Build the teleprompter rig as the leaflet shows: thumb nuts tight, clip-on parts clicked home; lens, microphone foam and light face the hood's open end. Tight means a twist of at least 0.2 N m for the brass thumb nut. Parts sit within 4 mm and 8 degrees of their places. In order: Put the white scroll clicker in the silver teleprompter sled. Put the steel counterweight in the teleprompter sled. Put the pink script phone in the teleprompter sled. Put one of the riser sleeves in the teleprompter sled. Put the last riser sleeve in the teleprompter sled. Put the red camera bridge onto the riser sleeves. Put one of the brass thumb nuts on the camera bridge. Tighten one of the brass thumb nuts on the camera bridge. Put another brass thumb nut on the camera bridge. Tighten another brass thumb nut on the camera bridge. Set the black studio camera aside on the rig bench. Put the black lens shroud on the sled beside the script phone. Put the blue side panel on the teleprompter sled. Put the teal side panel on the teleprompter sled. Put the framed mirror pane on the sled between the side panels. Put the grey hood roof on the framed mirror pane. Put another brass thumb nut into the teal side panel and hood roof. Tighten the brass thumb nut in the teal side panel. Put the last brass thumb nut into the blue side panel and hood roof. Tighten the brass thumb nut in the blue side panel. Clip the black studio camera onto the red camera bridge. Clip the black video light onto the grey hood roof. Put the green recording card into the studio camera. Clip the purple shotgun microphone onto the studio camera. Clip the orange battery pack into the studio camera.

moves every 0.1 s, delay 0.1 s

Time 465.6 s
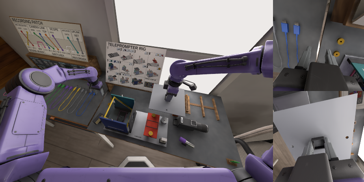C551 R543622336501600500525500597034e587520282 L422661372500600500597500476043e414558303 E500552

R429489489
R429489489
R429489489
R428489489
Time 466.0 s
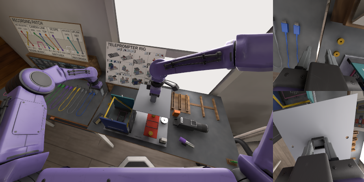C551 R518619332501600500525500597034e568518286 L422661372500600500597500476043e414558303 E500552

R428489489
R429491489e454507505
R429493489
R429499489
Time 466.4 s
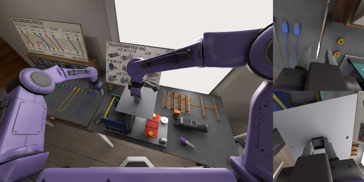C551 R498616329501600500525500597034e557518287 L422661372500600500597500476043e414558303 E500552

R430506490
R440516491
R458523494e468522507
R477523496e484519509
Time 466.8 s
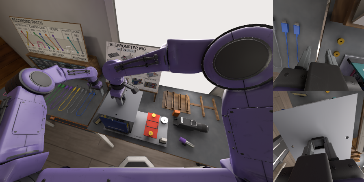C551 R476617325501600499525500597034e540524288 L422661372500600500597500476043e414558303 E500552

R492515499e495512508
R499507501e500505504
hold
hold
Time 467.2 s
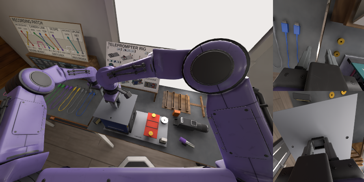C551 R470623324500600500525500597034e536529290 L422661372500600500597500476043e414558303 E500552

hold
hold
R501502499
R502505499500499501500
